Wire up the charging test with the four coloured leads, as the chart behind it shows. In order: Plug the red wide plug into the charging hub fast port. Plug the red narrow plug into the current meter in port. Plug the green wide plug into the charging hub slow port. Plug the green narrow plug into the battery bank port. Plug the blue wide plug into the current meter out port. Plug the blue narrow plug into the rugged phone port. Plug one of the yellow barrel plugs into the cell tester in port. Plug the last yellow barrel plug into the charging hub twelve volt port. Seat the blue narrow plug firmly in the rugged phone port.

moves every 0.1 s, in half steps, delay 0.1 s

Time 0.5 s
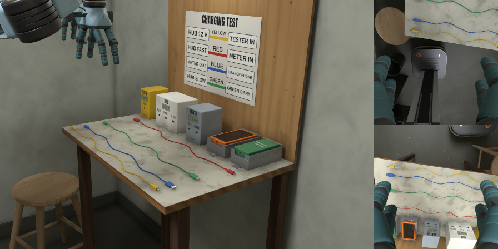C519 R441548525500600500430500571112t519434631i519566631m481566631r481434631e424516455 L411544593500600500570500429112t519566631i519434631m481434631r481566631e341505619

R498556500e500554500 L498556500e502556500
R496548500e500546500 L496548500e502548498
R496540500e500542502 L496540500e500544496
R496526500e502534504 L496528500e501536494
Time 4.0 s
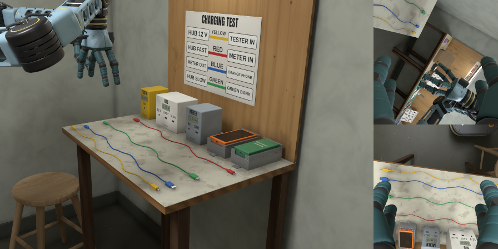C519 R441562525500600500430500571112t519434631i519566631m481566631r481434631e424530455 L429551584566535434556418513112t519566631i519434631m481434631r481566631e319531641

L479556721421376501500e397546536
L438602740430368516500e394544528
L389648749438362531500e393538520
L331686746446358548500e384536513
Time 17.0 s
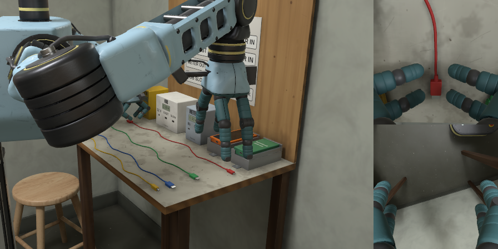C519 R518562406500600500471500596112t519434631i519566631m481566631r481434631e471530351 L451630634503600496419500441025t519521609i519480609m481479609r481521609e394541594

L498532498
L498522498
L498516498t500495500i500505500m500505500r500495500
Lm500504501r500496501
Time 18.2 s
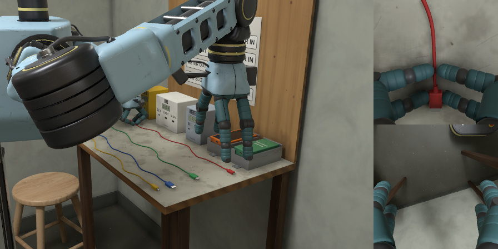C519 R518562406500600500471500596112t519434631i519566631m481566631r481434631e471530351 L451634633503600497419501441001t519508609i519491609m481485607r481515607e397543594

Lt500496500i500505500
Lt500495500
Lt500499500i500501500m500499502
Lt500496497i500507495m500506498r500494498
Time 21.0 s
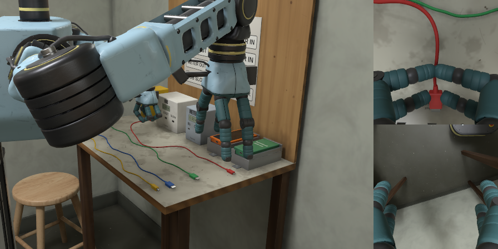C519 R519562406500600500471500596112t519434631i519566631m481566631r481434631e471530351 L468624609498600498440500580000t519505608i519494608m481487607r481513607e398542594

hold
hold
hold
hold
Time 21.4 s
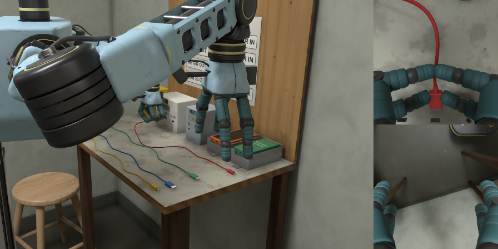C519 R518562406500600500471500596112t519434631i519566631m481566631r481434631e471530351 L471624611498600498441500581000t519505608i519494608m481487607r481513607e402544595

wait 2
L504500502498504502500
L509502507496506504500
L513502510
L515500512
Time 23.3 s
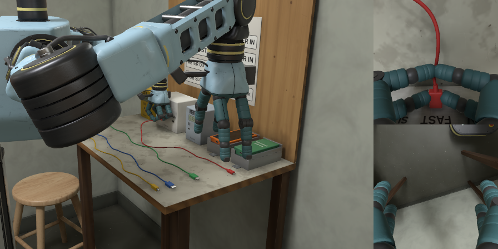C519 R518562406500600500471500596112t519434631i519566631m481566631r481434631e471530351 L478624616497600496443501582000t519505608i519494608m481487607r481513607e411546594

L498500498
L498500498
L498500498m500514489
Lt500495495i500510491m500510493r500490493
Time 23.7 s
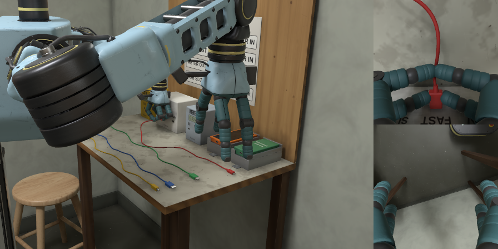C519 R518562406500600500471500596112t519434631i519566631m481566631r481434631e471530351 L478625615497600496443501582000t519505608i519494608m481487607r481514607e410546595

L498496498t500507499i500497498m500500499r500499499
L493484491t500514501i500487501m500493502r500506502
L488468483t500516501i500485501m500492502r500507502
L485446458t500511502m500492502r500507502
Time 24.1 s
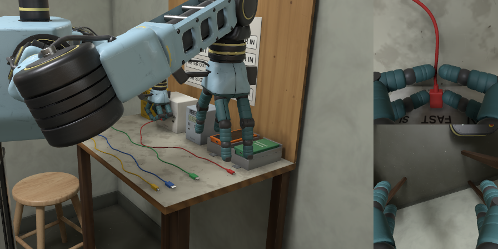C519 R519562406500600500471500596112t519434631i519566631m481566631r481434631e471530351 L477624615496600496443501582009t519514608i519488608m481484608r481517608e410546595

L492432431m500496501
L518440399t500501500i500498500m500499500r500501500
L548462377
L572484363
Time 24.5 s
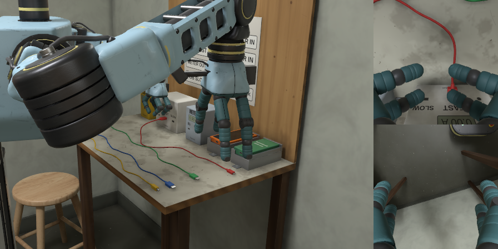C519 R518561406500600500471500596112t519434631i519566631m481566631r481434631e471530351 L477614603497600497443501582026t519521609i519479609m481479609r481522609e405543595

L585498361t500494500i500506500m500506500r500494500e585520494
L589504359t500496499i500503499m500504499r500496499e594520489
L589504359500498498500t500495497i500508496m500508496r500492496
L587504359t500495500i500505500m500505500r500495500
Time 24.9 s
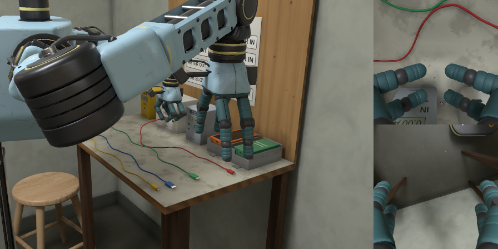C519 R519562406500600500471500596112t519434631i519566631m481566631r481434631e471530351 L491614581496600497443501582018t519517609i519482609m481482609r481518609e416546594

L587504361t500496501m500504501
L588506361500500498500t500497502i500503502m500503502r500497502
L588506361t500499500i500500501m500500501r500500501
L588506361500500498500t500495496i500508495m500508495r500492495e617516427
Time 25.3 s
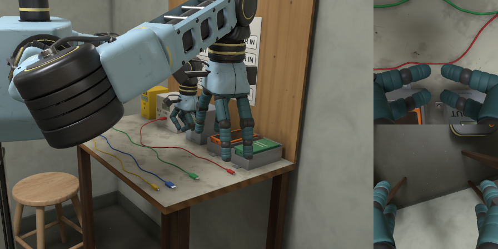C519 R518562406500600500471500596112t519434631i519566631m481566631r481434631e471530351 L506615558496600497442500582009t519513609i519487609m481487609r481513609e435550589

L588506361t500498500i500502500m500502500r500498500e615512415
L588506363t500496498i500506496m500506496r500494496e610506404
L586510365502500498500t500502502i500498502m500498502r500502502
L578524378t500498499i500504498m500504498r500496498
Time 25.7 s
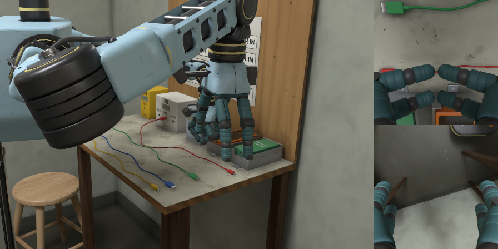C519 R519562406500600500471500596112t519434631i519566631m481566631r481434631e471530351 L521616535496600498442500582002t519509607i519492606m481492606r481509607e454553575

L566540395t500501502i500498503m500498503r500502503
L544552429
L524552463
L509536489
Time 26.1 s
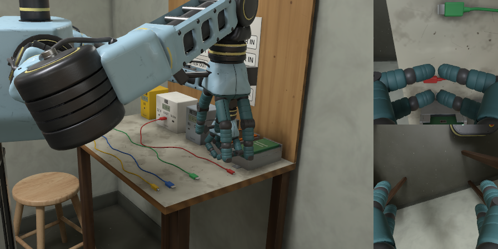C519 R519562406500600500471500596112t519434631i519566631m481566631r481434631e471530351 L532622518496600499442498582003t519510609i519491608m481491608r481509608e467555557

L500520500
hold
hold
hold
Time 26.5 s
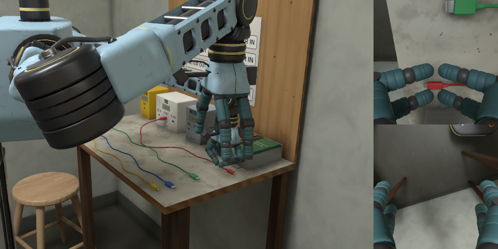C519 R518562406500600500471500596112t519434631i519566631m481566631r481434631e471530351 L532626518497600499442499582004t519510609i519490609m481490609r481510609e468557554

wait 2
L498498504
hold
L498498504
hold
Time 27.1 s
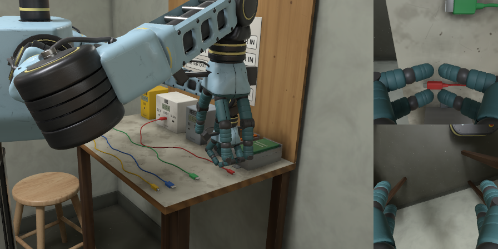C519 R519562406500600500471500596112t519434631i519566631m481566631r481434631e471530351 L532626518497600499442499582004t519510609i519490609m481490609r481510609e467557555

hold
L511506511498500498500
L524514521
L531522526
L531528526
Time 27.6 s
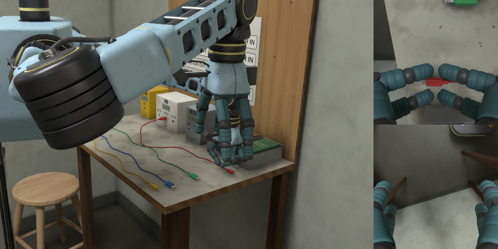C519 R518562406500600500471500596112t519434631i519566631m481566631r481434631e471530351 L535627520497600498442500582004t519510609i519490609m481490609r481510609e468558554

L522530519
L511530511
L502524504
L498520502
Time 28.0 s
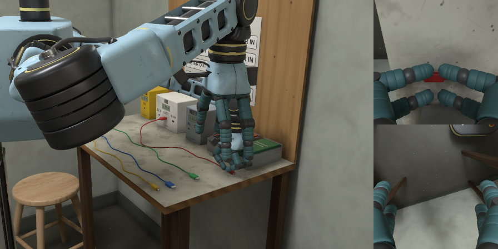C519 R519562406500600500471500596112t519434631i519566631m481566631r481434631e471530351 L539632523497600498442500582004t519510609i519490609m481490609r481510609e469559549

L492512497500494498500
L489506495500488498500
L481500490500482500500
L475500487500476500500
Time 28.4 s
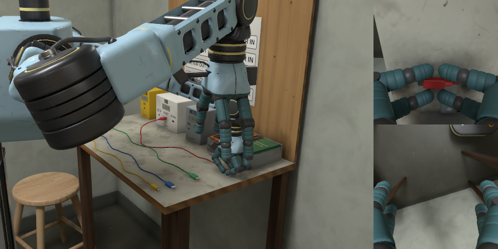C519 R519562406500600500471500596112t519434631i519566631m481566631r481434631e471530351 L538634522498600498439501579004t519510609i519490609m481490609r481510609e469561548

L474500485500476500500
L477500487498478500500
L485494490498484500500m500499501r500501501
L491486495t500506500i500494500m500493501r500507501
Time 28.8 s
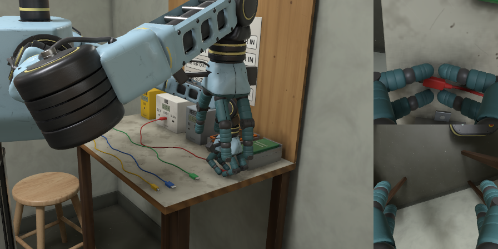C519 R519562406500600500471500596112t519434631i519566631m481566631r481434631e471530351 L535634520499600498430501571004t519510609i519490609m481490609r481510609e467561552

L494476499t500509500i500491500m500490500r500511500
L496470502500502500500r500509500e505484507
L496474504500516500500m500495500r500505500e507482505
L495482507500534502500r500501500
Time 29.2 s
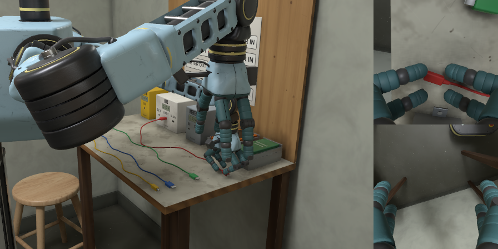C519 R519562406500600500471500596112t519434631i519566631m481566631r481434631e471530351 L534631519499600497428501570020t519518609i519483609m481482609r481519609e467561554

L493490509500556502500
L493492509500574502500
L493492509500586500500
L493492509502592500500
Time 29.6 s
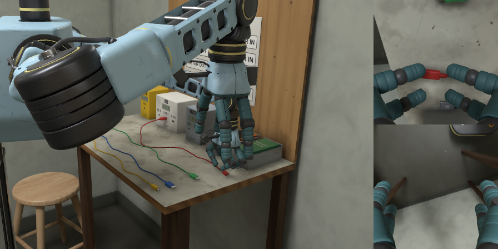C519 R519562406500600500471500596112t519434631i519566631m481566631r481434631e471530351 L533629520497600498454500589022t519519609i519481609m481481609r481519609e467558554

L493492509502594500500
L493492509502594500500
L491492507500594502500e502488504
L491492507500596502500e499486506
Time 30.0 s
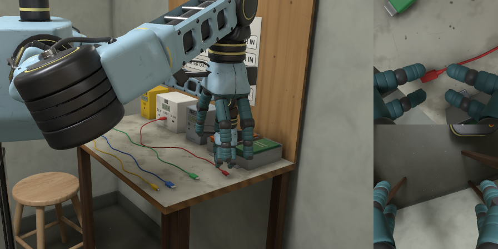C519 R519562406500600500471500596112t519434631i519566631m481566631r481434631e471530351 L533628522497600501505500600022t519519609i519481609m481481609r481519609e467558555

L491492507500596502500e499488506
L491492509502594500500e499490508
L491492511502588500500e499492508
L493492511500580500500e499490510
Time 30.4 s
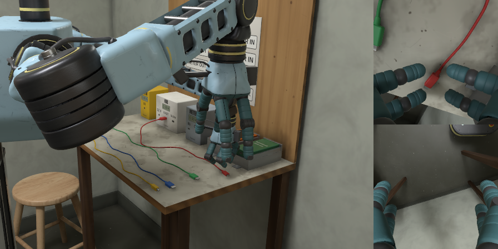C519 R519562406500600500471500596112t519434631i519566631m481566631r481434631e471530351 L531627523497600503556499583022t519519609i519481609m481481609r481519609e467556557

L495492509500564500500
L497494508500546500500
L497496506500526500500
hold
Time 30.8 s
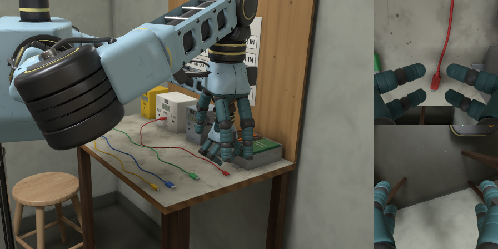C519 R519562406500600500471500596112t519434631i519566631m481566631r481434631e471530351 L531626524498600504581499558022t519519609i519481609m481481609r481519609e467554559

L498498502500504500500
L498498502
hold
hold
L498512502500494500500
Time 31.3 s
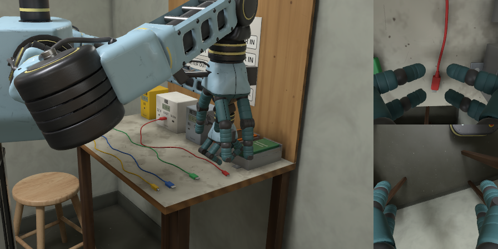C519 R519562406500600500471500596112t519434631i519566631m481566631r481434631e471530351 L531625525498600504583499555022t519519609i519481609m481481609r481519609e466554559

L498524504500490502500
L498538504500490502500
L498544502
L498542502
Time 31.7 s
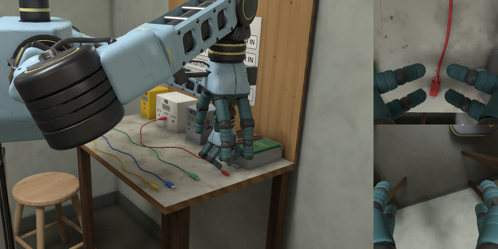C519 R519562406500600500471500596112t519434631i519566631m481566631r481434631e471530351 L531630525497600504581500559022t519519609i519481609m481481609r481519609e467556558

L498536500
L496526502
L496518502t500495500i500505500m500505500r500495500
Lm500504501r500496501
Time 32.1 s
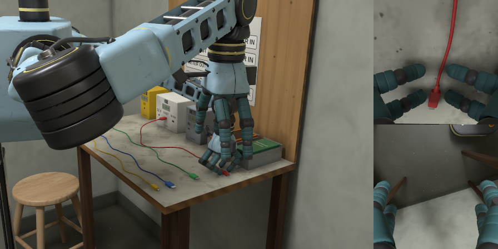C519 R518562406500600500471500596112t519434631i519566631m481566631r481434631e471530351 L531634525497600504580500559022t519519609i519481609m481481608r481518608e467558556

Lt500495500i500505500
Lt500495500i500505500m500503502r500497502
Lt500495501i500504501m500503502r500497502
Li500504501m500503502r500497502
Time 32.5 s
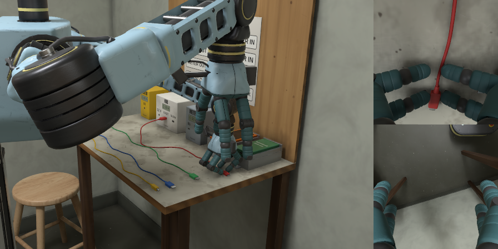C519 R518562406500600500471500596112t519434631i519566631m481566631r481434631e471530351 L531634525498600503581500559009t519512608i519487608m481486607r481514607e467559556

L496514502t500496501i500504501m500498502r500502502
Lt500495500i500505500
Lt500495500i500505500m500497502
Lt500496501i500504501
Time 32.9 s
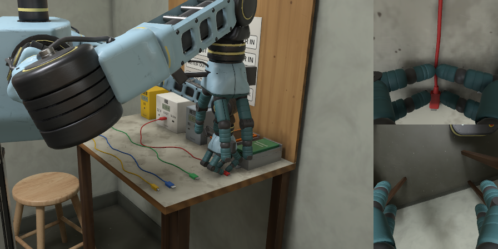C519 R518562406500600500471500596112t519434631i519566631m481566631r481434631e471530351 L531635525498600504580500559000t519507608i519492608m481487607r481513607e467559556

Lt500496501i500504501
Lt500496501
Lt500499499i500502499m500500501r500500501
Lt500497497i500506496m500504499r500496499
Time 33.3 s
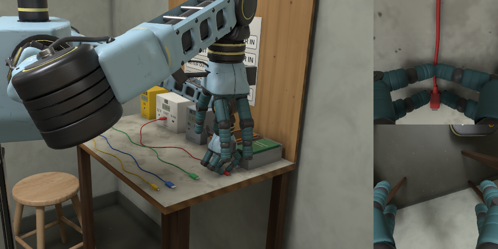C519 R518562406500600500471500596112t519434631i519566631m481566631r481434631e471530351 L531634525497600504580500559000t519505609i519493609m481486607r481513607e467558555

Lt500495495i500509493m500508496r500492496
Lt500494495i500510493m500508496r500492496
L496510502t500494496m500507497
L496496502
L496474504500498500500
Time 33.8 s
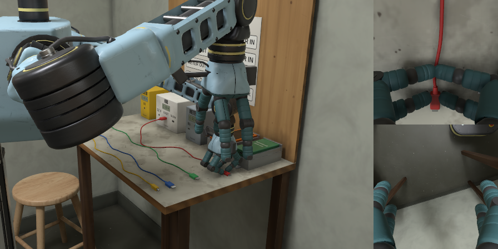C519 R518562406500600500471500596112t519434631i519566631m481566631r481434631e471530351 L531635525497600504580500559000t519505608i519493608m481488606r481511606e467559555

L489438509500490500500i500509494
L478404520500478500500
L453402543500460500500e467454573
L430422566500442500500
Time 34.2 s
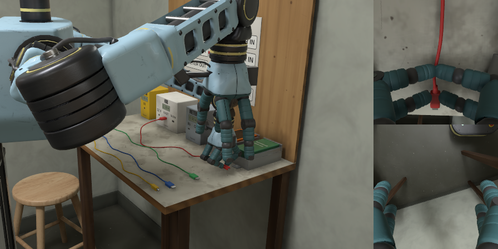C519 R519562406499600500471500596112t519434631i519566631m481566631r481434631e471530351 L530627526497600504578500563000t519505608i519493608m481488607r481511607e466556560

L416456581500430500500
L414482585500424500500
L414500583500422500500
L416506581498420500500
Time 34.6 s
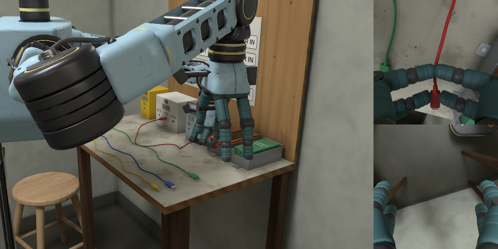C519 R518562406500600500471500596112t519434631i519566631m481566631r481434631e471530351 L519618537497600503551499586000t519505608i519493608m481488607r481511607e455551575

L418508579498420500500
L419508577498420500500
L419508577500422502500e410488548
L418508579500422502500
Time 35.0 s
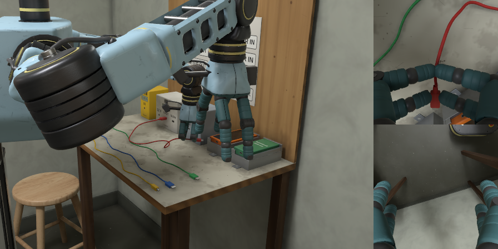C519 R518562406500600500471500596112t519434631i519566631m481566631r481434631e471530351 L506619550497600501508500600000t519505608i519493608m481488607r481511607e440551586

L417510587500422500500
L423512596500424500500
L453516607500432500500
L489520610500442500500
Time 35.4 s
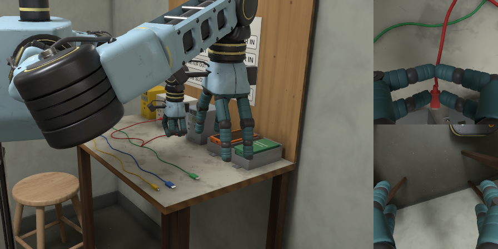C519 R518562406500600500471500596112t519434631i519566631m481566631r481434631e471530351 L493621564498600499464500593000t519505608i519493608m481488607r481511607e424549592

L520520591500462500500
L531516562
L525508531
L513502512
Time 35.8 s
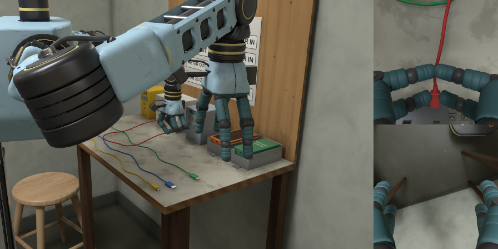C519 R519562406500600500471500596112t519434631i519566631m481566631r481434631e471530351 L493624580498600498441500581000t519505608i519493608m481488607r481511607e421549593

hold
hold
hold
hold
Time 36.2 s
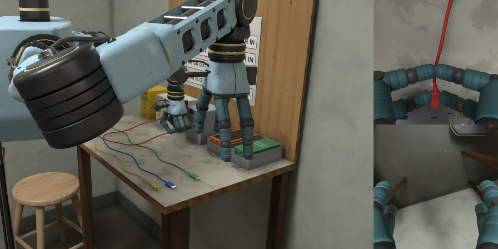C519 R518562406500600500471500596112t519434631i519566631m481566631r481434631e471530351 L495624581498600498441500581000t519505608i519493608m481488607r481511607e422549593

hold
hold
L500500498
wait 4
L502498502
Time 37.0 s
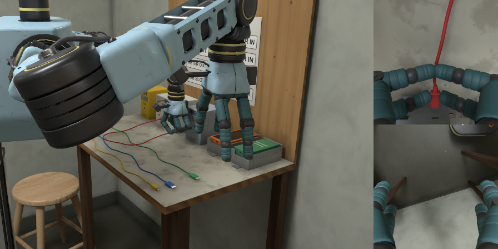C519 R518562406500600500471500596112t519434631i519566631m481566631r481434631e471530351 L495624581498600498441500581000t519505608i519493608m481488607r481511607e423549593

L506498505498498498500
L509498507
L509498507
L509500507
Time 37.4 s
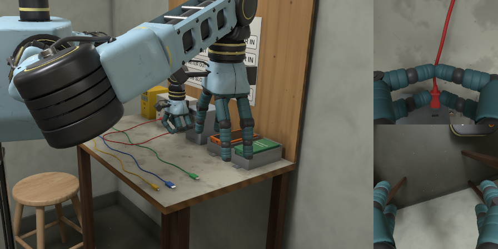C519 R518562406500600500471500596112t519434631i519566631m481566631r481434631e471530351 L496624582499600497441501580000t519505608i519493608m481488607r481511607e423549592

L509498509
L509498507
L509498507
L507500507
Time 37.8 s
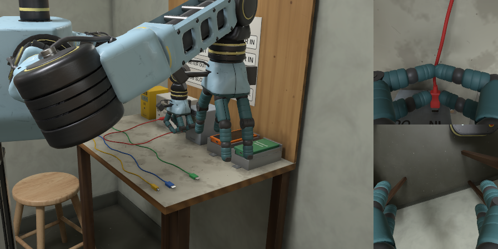C519 R518562406500600500471500596112t519434631i519566631m481566631r481434631e471530351 L498624583499600497440501580000t519505608i519493608m481488607r481511607e424550592

L507500507
L507500507
L507500507
L507500507
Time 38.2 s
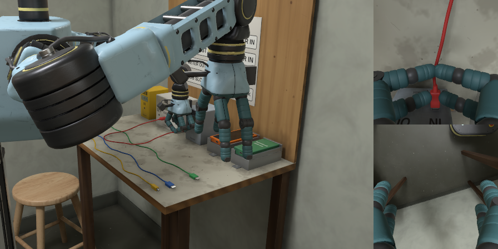C519 R518562406500600500471500596112t519434631i519566631m481566631r481434631e471530351 L499624584499600498441501580000t519505608i519493608m481488607r481511607e426550592

L507500507
L500500502
hold
hold
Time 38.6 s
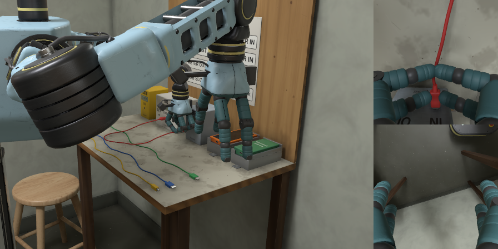C519 R518562406500600500471500596112t519434631i519566631m481566631r481434631e471530351 L499624584499600498441501580000t519505608i519493608m481488607r481511607e426550592

L500500502
hold
hold
L502496504495500506500
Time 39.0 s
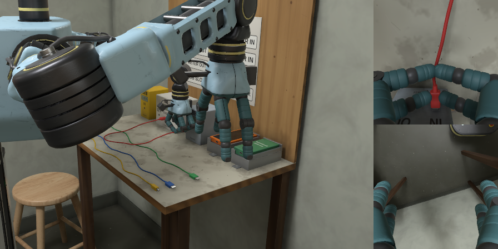C519 R518562406500600500471500596112t519434631i519566631m481566631r481434631e471530351 L499624584499600498441501580000t519505608i519493608m481488607r481511607e425550592

L502494504493500509500
L502498504500500498500
L504504504510500487500
L504502504505500493500
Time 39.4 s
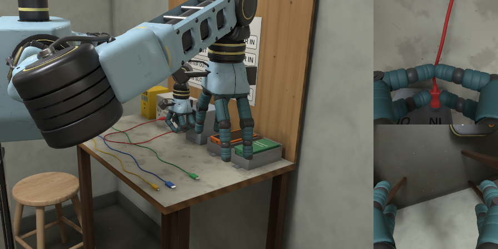C519 R518562406500600500471500596112t519434631i519566631m481566631r481434631e471530351 L499624584497600497441501581000t519505608i519493608m481488607r481511607e427550591

L504496504495500507500
L504498504498500504500
L506504505505498493500
L504500504502498496500
